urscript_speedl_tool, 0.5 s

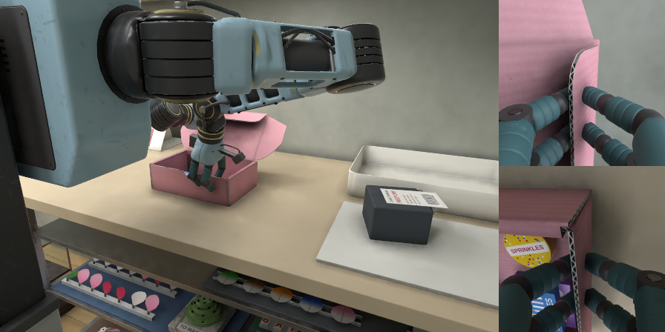R -104 319 789, -13 95 29, -46 20 -86, 0, tips 19 -5 129, 19 8 129, -19 8 130, -19 -5 129. L -110 191 1028, 45 16 88, 8 -99 14, 0, tips 19 6 130, 19 -6 130, -19 -6 131, -19 7 130. Base. Camera 1223, 0 33 95, 100 -1 0

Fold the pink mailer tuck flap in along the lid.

speedl(in_tool([0.000, 0.000, 0.000, 0.00, 0.00, 0.00]), a=5) # right
rq_move(255) # right
set_thumb([0.000, -0.002, 0.002]) # right
set_index([0.000, -0.002, 0.000]) # right
set_middle([0.000, 0.000, 0.000]) # right
set_ring([0.000, -0.003, 0.003]) # right
speedl(in_tool([0.002, -0.017, -0.004, 0.06, 0.01, 0.00]), a=5) # left
rq_move(255) # left
set_thumb([0.000, 0.000, 0.000]) # left
set_index([0.000, 0.000, 0.000]) # left
set_middle([0.000, 0.000, 0.000]) # left
set_ring([0.000, 0.000, 0.000]) # left
set_base([0.000, 0.000, 0.000])
